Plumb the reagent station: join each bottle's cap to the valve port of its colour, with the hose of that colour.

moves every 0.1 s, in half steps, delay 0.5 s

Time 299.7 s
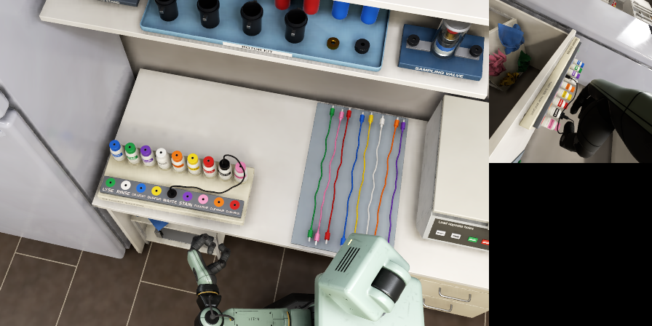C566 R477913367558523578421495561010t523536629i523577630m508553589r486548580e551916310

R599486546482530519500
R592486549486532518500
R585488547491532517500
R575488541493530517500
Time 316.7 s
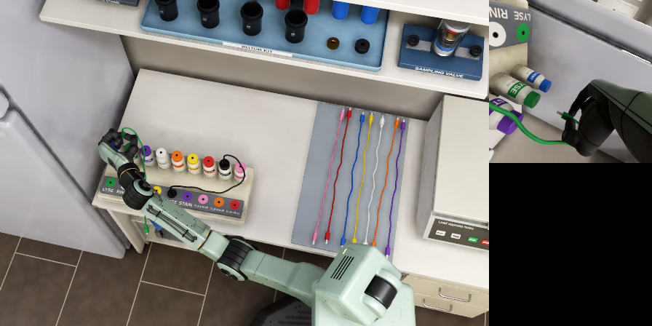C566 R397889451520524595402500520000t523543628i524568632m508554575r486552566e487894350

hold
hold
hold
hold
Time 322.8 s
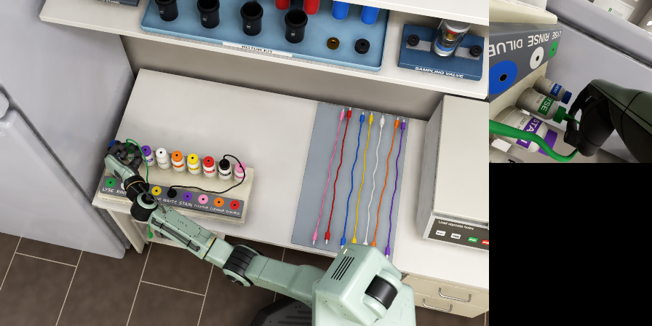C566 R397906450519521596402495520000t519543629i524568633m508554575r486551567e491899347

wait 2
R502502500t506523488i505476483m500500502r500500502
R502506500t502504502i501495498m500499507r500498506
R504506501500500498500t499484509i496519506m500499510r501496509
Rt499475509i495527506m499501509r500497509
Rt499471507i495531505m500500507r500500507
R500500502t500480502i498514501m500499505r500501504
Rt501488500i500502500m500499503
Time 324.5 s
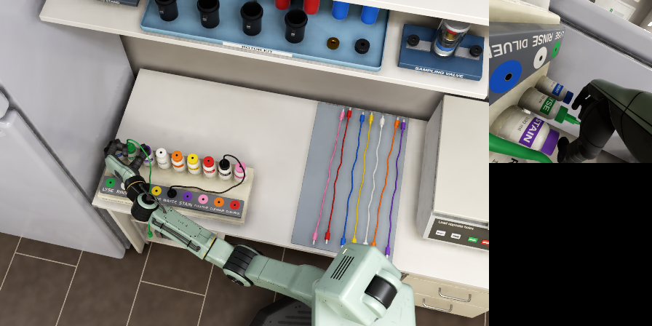C566 R398907450519521596402496520044t520511639i520596640m508553590r487549580e491900347

R488486438
R483486419t500501500
R478484402
R476484391
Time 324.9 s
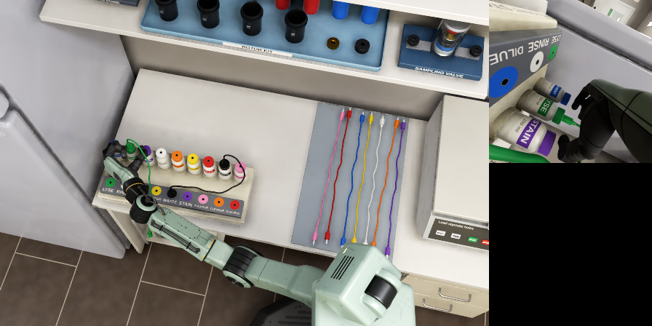C566 R397905447519521596402496520040t520515639i520596640m508553590r487549580e491900345

R477486389
R480488402
R484490424
R491494453
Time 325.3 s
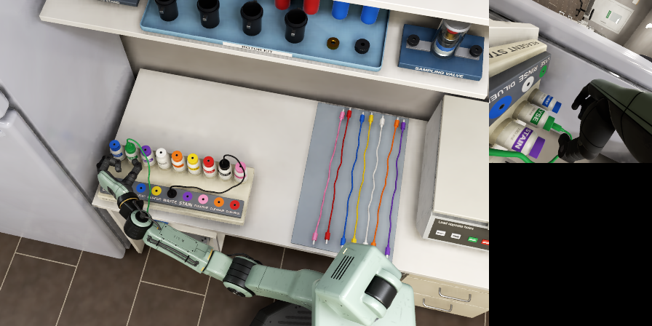C566 R393902429518521596402496520039t520517639i520596640m508553590r487549580e490903337

R498496481
R500500498
hold
hold
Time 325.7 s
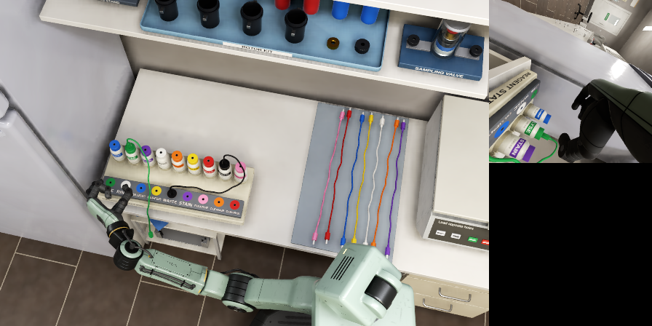C566 R389899408519521596402496520038t520517639i520596640m508553590r487549580e489905327

R503506496498500500500t501504494i501496494
R507518487t502507490i502493491
R515538474496500501500t502510491i502491492
R524558462494502501500t501508497i501496499
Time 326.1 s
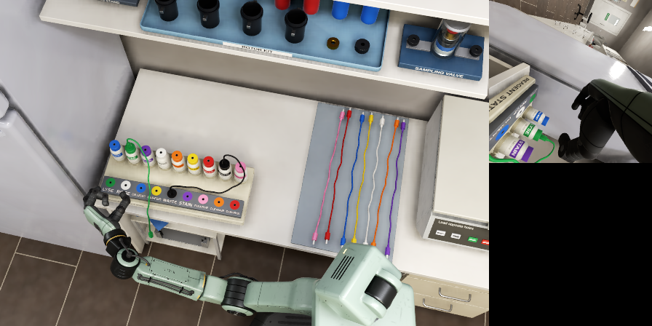C566 R388899406519521596402496520038t520517639i520596640m508553590r487549580e488905326

R527572454492502500500i501495499m500500498r500500499
R528580452490502500500t499496500i500498499m500500499r500499500
R526584460490502500500t500498499i500496499m500500501
R524584472492502500500i500498500m500500501r500500501
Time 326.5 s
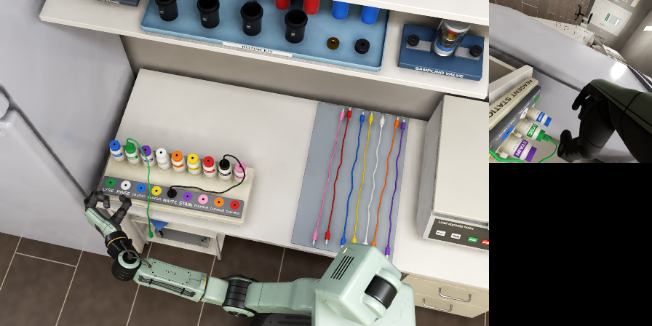C566 R390904403519523596402497520028t522524630i522589631m508553590r487549580e491907325

R520582481492502500500t500503499
R517582487492500500500t500503499i500497499
R516582489492500500500t501511497i502488496m500500497r500500497
R516582491492500500500t500501500i500500499m500500501r499500500
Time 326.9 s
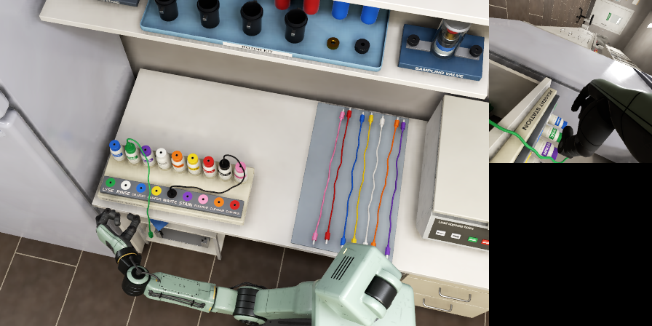C566 R396921393520529594402498521024t522525629i522584631m508553589r487548579e498913320

R516582489492502500500t500501500i500501500m500500501
R516582489491502502500t500497502i499506502r500500501
R514578489491500502500t500499501
R516574491492500500500
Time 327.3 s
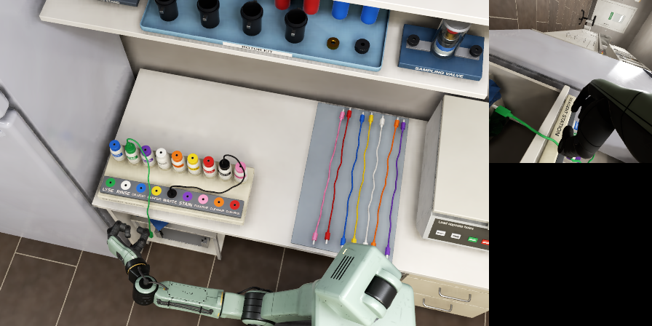C566 R400939390520534592403499522017t522530628i523579630m508553589r487548579e503916319

R513556494494500501500i500501500
R509538496496500499500
R505520497
R500508498
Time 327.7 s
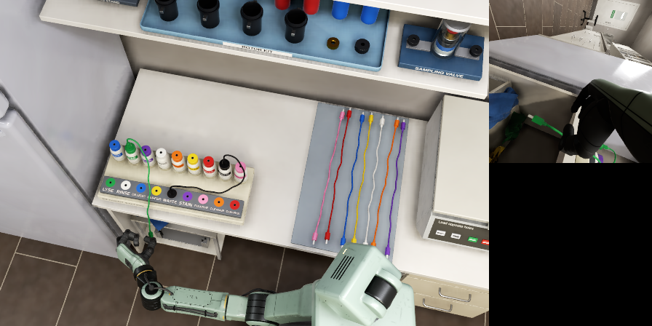C566 R404958387521540589403499523017t522531629i523581630m508553590r487548580e505918318

hold
hold
R502500502
R504504509500500502500
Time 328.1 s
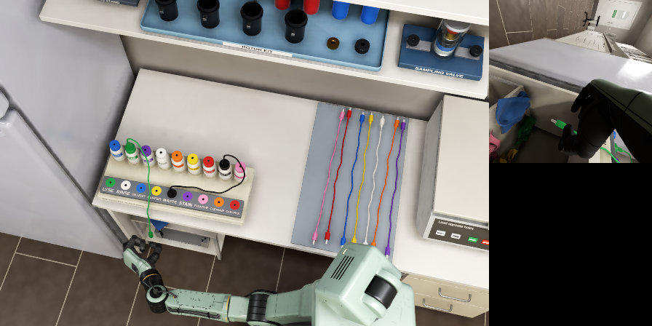C566 R406967386521543588403500524018t522530629i523582630m508553590r487548579e506918318

R507506518502500502500
R508508524
R509508528502502500500
R509506528
R506504524
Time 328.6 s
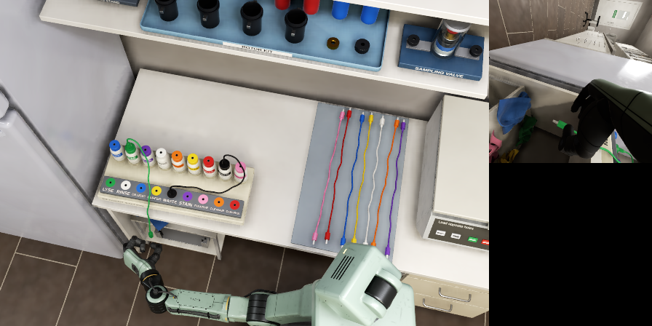C566 R406968386521543588403500524018t522530629i523582630m508553590r487548579e506918318

R504502519
R504502513
R503502507
hold
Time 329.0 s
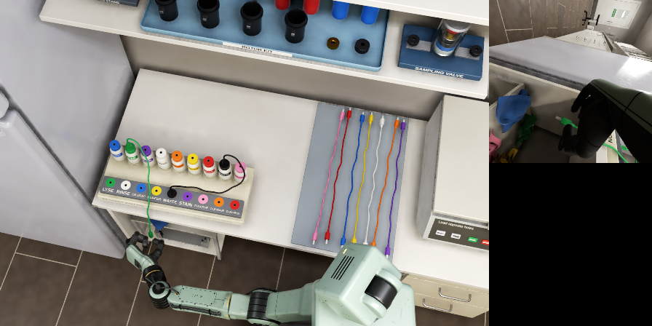C566 R408969392522542588403499525018t522530629i523582630m508553590r487548579e506918320

hold
hold
Rt500504500i500497500
Rt500505500i500495500
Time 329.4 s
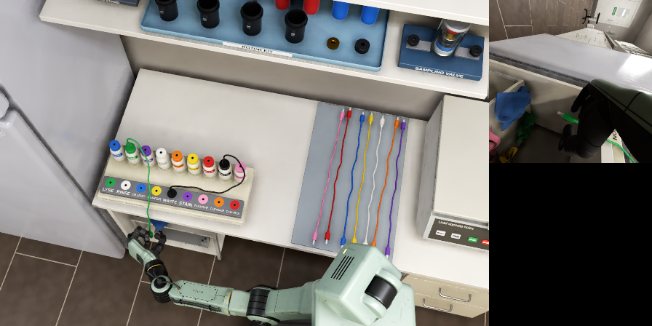C566 R408970396522542588403499525018t522530629i523582630m508553590r487548579e506918321

hold
Ri500495500
Rt500501500i501495500
Rt500501500i501495500
Rt500502500i501495500
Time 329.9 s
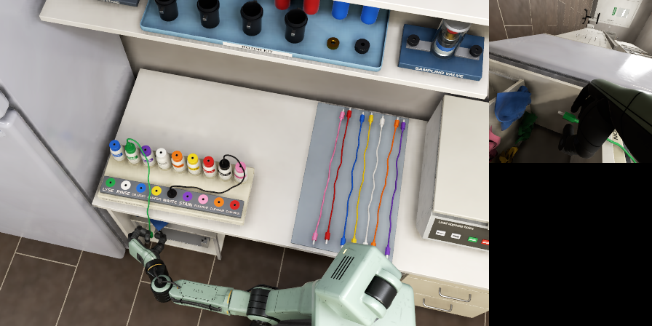C566 R408970396522542588403499524014t522533629i523580630m508552590r487548579e506918321

Rt500503500i500495500
Rt500504500i500495500
Ri500495500
Rt501503498i501496498m500500499
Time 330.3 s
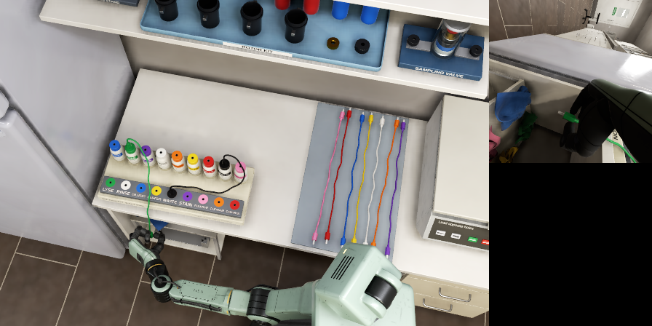C566 R408970396522542588403499524008t522536629i524574630m508552590r487548579e506918321

Rt502513493i503487492m500500497r500500497
Rt503522487i505479485m500500496r500500496
Rt503523487i505478484m500500496
Rt503524488i504476484m500500496r500500497
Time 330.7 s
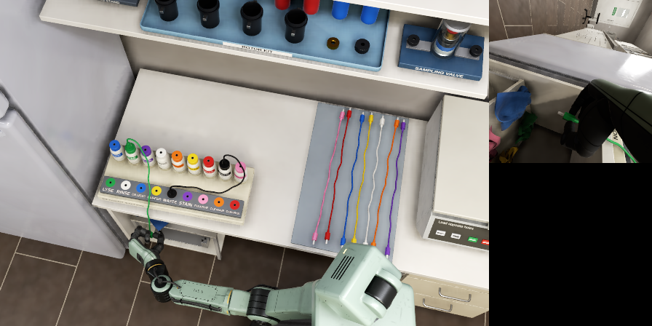C566 R408970396522542588403499524003t522539629i524569631m508552590r487548579e506918321

Ri505476484m500500496r500500497
Rt504522489m500500496r500500497
Ri505476483m500500496r500501497
Rm500500496r500501497
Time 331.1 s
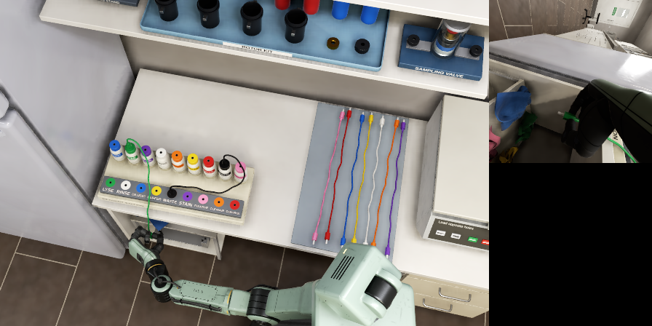C566 R408970396522542588403499524000t522542626i525568630m508553586r487548576e506918321

hold
Rm500501497r500501497
hold
R500496498
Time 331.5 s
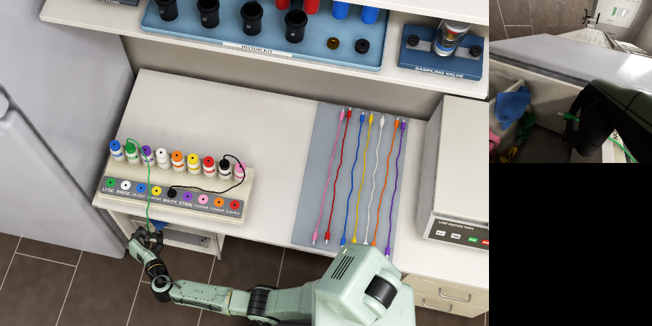C566 R408970396522542588403499524000t522542626i525568631m508553581r487549572e506918321

R499490496m500501499r500502499
R497480493
R498472491
R498472489
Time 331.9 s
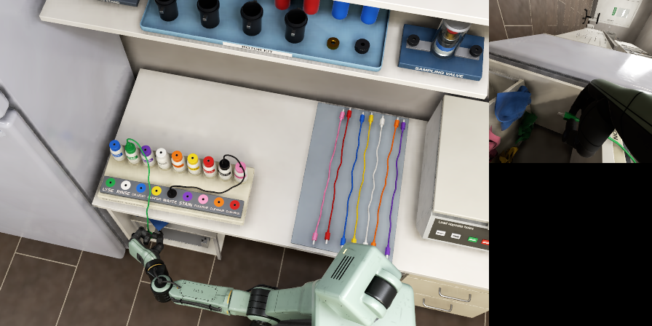C566 R408970396522542588403499524000t522542626i525568631m508554577r487550569e506918321

R500476492
R499486496t505522490i506475482
hold
hold
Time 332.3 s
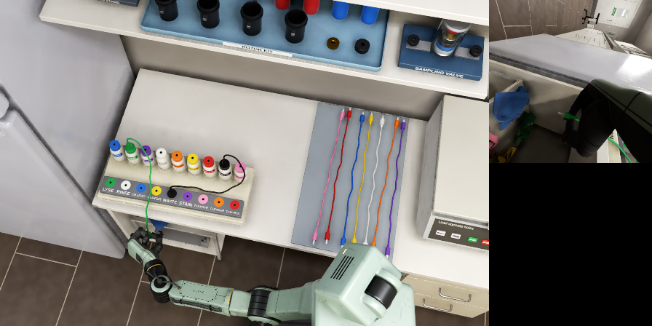C566 R408966394522542588403499524000t522542626i525568631m508555576r487552568e507919321

hold
hold
R496486501502500500500
R489470502504498503500
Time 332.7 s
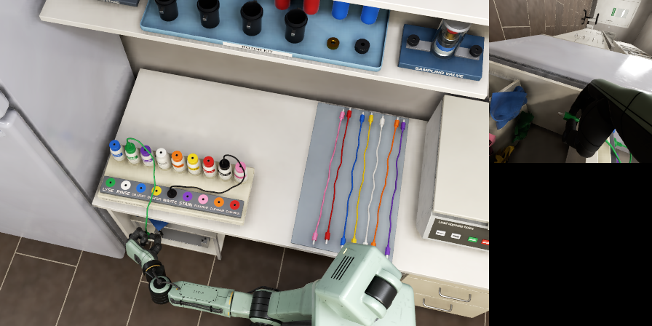C566 R408963393522542588403499524000t522542627i525568631m508555576r487552568e508919320

R480446500506496503500
R473426501506496501500
R467410502507496504500
R462404505509496504500
R459404512509496504500
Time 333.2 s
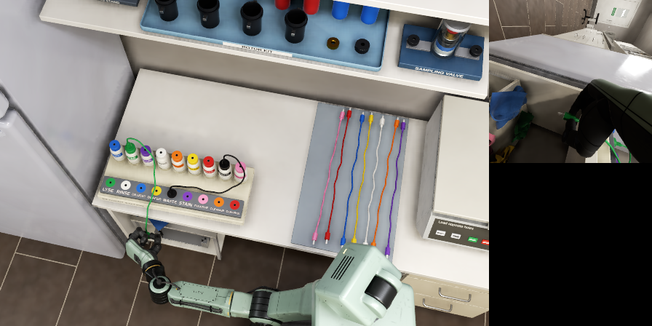C566 R407961393521541589403498524000t522542627i525567631m508555576r487552568e508919320

R455406520509496504500
R453412530509496504500
R450414537509494504500
R447414541509494504500
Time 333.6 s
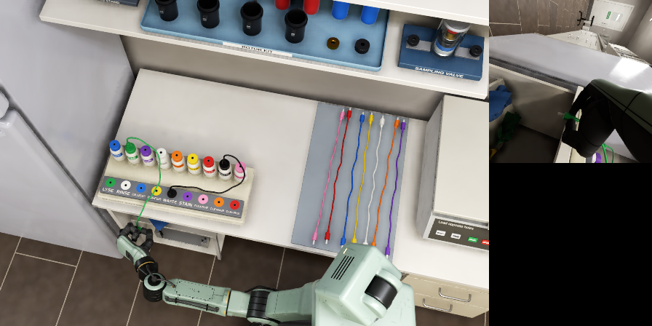C566 R401944394517537591402495521000t522542627i525567631m508555576r487552568e504917320

R447418541510494502500
R453426542508496502500t504522490i506475481
R461436545506496503500
R475458546506496503500
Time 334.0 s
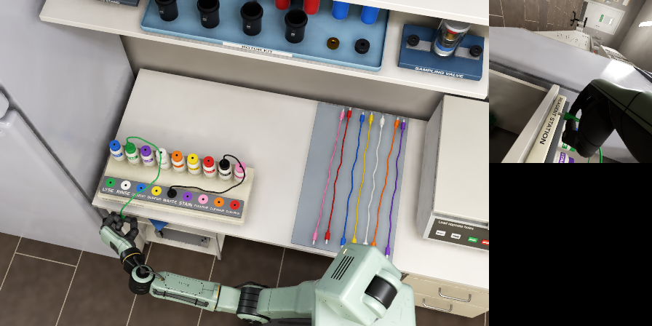C566 R390923399514531594402491517000t522542627i525567631m508555576r487552568e495911324

R489482545
R499498535
R504502523
R504504511
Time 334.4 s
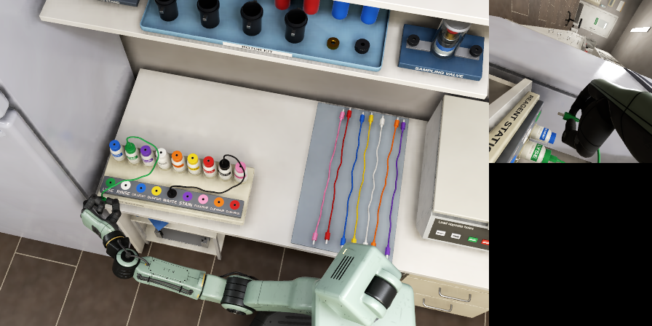C566 R379906408510525596402488514000t522542627i525567630m508555576r487552568e485901329

hold
hold
R500512498500498500500
R500528500
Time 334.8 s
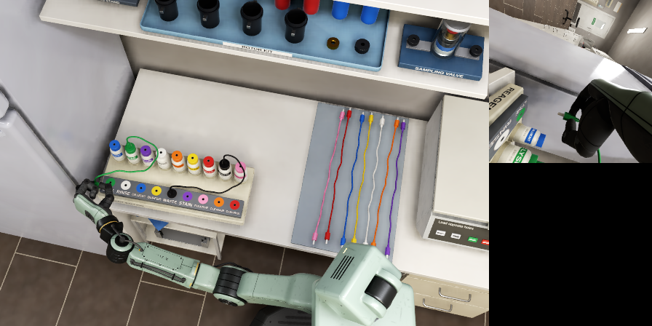C566 R377902417509524597402487512000t522542627i525567630m508555576r487552568e484898333

R500544500
R500554500
R501558506
R503550515498500500500
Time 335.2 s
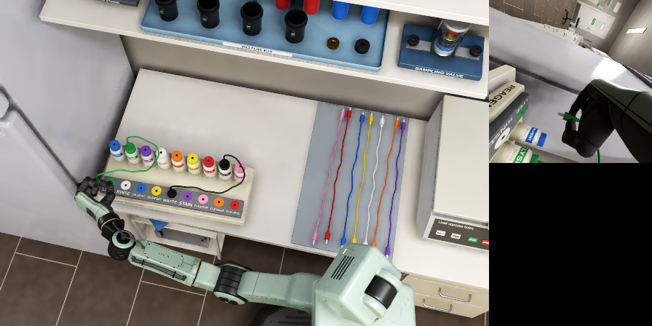C566 R377903418508523597402487512000t522542627i525567630m508555576r487552568e484899333

R505534525
R508522534
R507510536t505522491i506475480
R508504532
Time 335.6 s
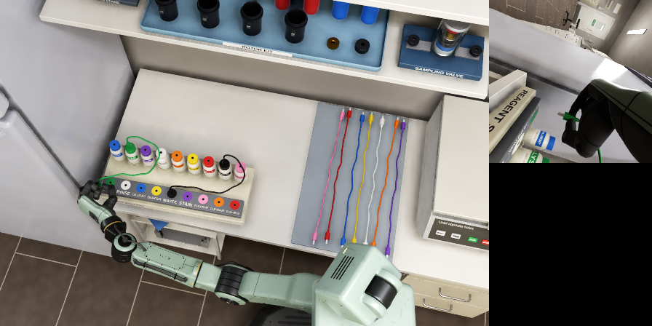C566 R377913418508523597402487511000t522542627i525567630m508555576r487552568e485899334

R506502524
R503502515
hold
hold
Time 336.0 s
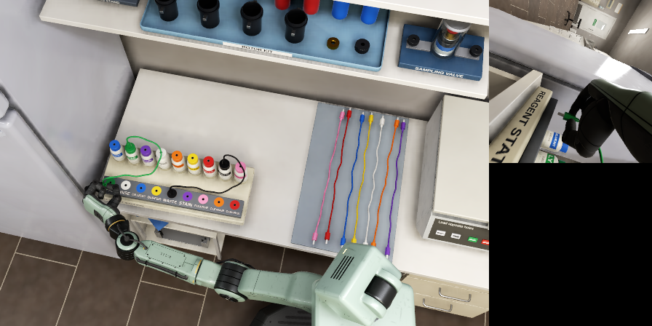C566 R378920424508524597402487512000t522542627i525567630m508555576r487552568e484898337

hold
R500502500
R500504500500500498500
R502508500
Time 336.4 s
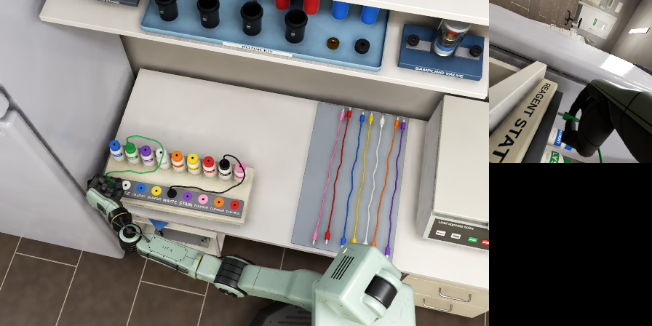C566 R379921429508524597401487511000t522542628i525567630m508555576r487552568e484897339

R502510500500500498500
R502510500
R500506500
R500506500
hold
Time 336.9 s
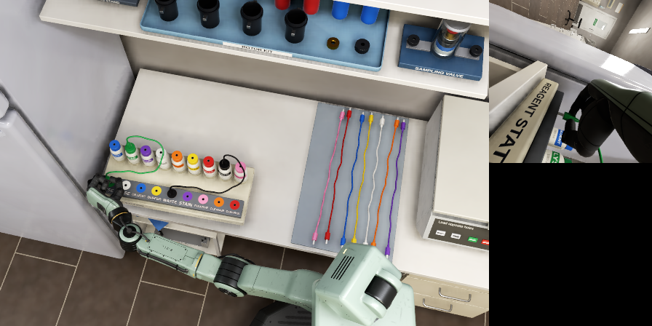C566 R379921429508524597401488511000t522542628i525567630m508555576r487552568e484897339

hold
R502508500
R502512500
R502516498
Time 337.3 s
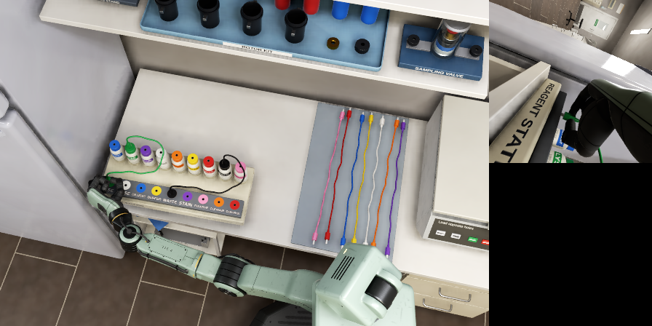C566 R379922429508524597401488511000t522542628i525567630m508555576r487552568e484897339

R504520499
R504522501
R504524501
R506528501498500500500
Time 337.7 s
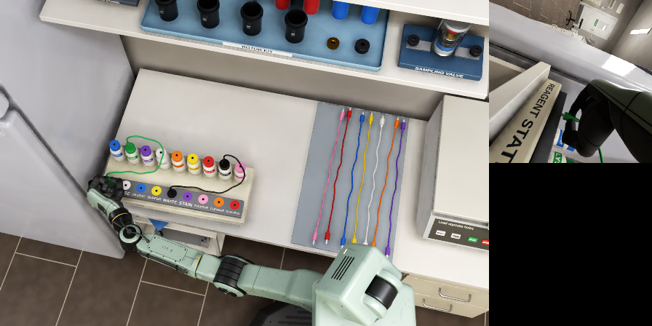C566 R379923429508524597401488511000t522542628i525567630m508555576r487552568e484897339

R506532501498500500500
R506534501
R508538500500500498500t505523486i505476483
R508534500
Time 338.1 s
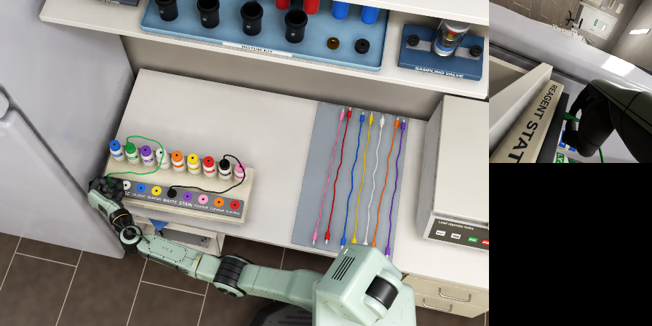C566 R379924428508524597401487511000t521542627i525567630m508555576r487552568e484896339

R508536500
R506528499
R504522499
R504514499499500494500
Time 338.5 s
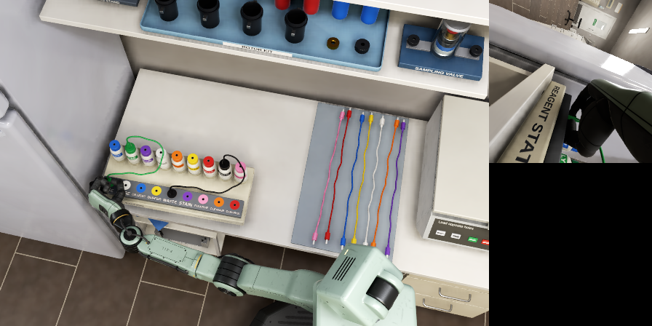C566 R379926429507524597402486511000t520542627i525568631m508555576r487552568e483896339

R504510499
R504508501
hold
hold
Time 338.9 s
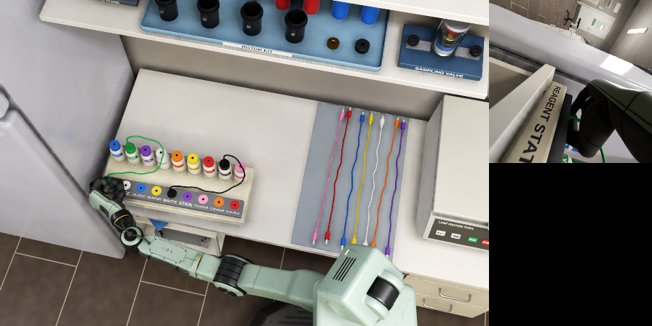C566 R379926429507524597402486511000t519543627i525568631m508555576r487552568e484896339

R500500500500500500500
hold
R500502500
hold
R500500500500500500500
